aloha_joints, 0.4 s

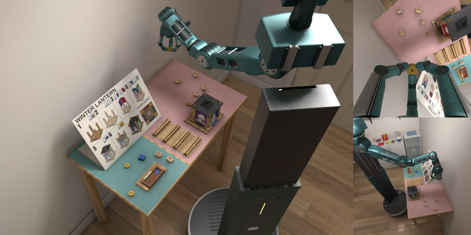R joints -37 52 57 -30 -82 -132, 586 315 337, 1 0 -100, -97 24 0, 19, tips 0 -17 152, 16 9 151, -16 9 151. Torso joints 840. Base. Camera -763 428 1469, 63 -7 -78, -10 -100 1
[-0.644, 0.911, 0.995, -0.526, -1.437, -2.306, 0.13, 0.000, -0.017, 0.152, 0.016, 0.009, 0.151, -0.016, 0.009, 0.151, 0.840, 0.000, 0.000, 0.000]

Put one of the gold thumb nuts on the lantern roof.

[-0.636, 0.932, 0.942, -0.522, -1.409, -2.296, 0.03, 0.000, -0.005, 0.146, 0.001, 0.001, 0.143, -0.001, 0.001, 0.143, 0.840, -0.046, 0.000, 0.008]
